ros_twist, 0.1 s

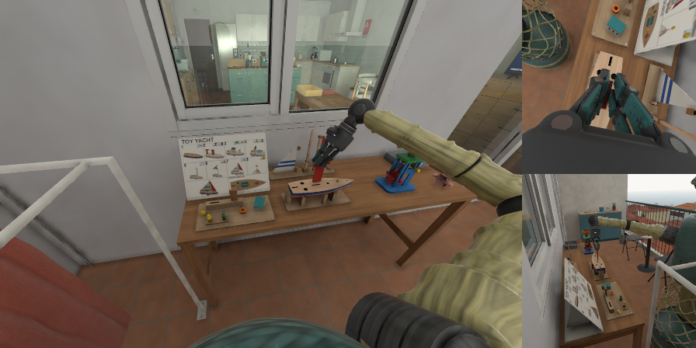R 577 -530 223, 15 47 -87, 96 -28 1, 11. Camera 128 -38 619, 72 -35 -60, -43 -90 0

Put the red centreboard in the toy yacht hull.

twist: {linear: {x: 0.000, y: -0.007, z: -0.004}, angular: {x: 0.00, y: 0.00, z: 0.00}}
gripper: {position: 0.000}
